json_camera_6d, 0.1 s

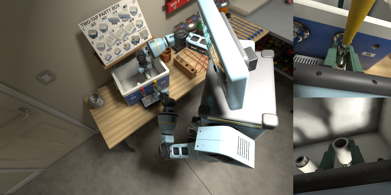R 13 -175 1144, 27 63 73, 87 -48 9, 32. L 73 -78 1074, -36 -54 76, 88 -47 8, 23. Base. Camera 1079, -16 -46 -87
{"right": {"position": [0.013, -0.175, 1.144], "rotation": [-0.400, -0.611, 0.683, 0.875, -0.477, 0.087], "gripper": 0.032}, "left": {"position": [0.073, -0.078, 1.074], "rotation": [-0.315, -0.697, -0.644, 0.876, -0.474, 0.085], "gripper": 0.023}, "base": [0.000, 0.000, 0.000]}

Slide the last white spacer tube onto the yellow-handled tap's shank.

{"right": {"position": [0.015, -0.170, 1.141], "rotation": [-0.400, -0.612, 0.683, 0.875, -0.476, 0.087], "gripper": 0.000}, "left": {"position": [0.073, -0.078, 1.074], "rotation": [-0.315, -0.698, -0.643, 0.877, -0.473, 0.084], "gripper": 0.000}, "base": [0.000, 0.000, 0.000]}
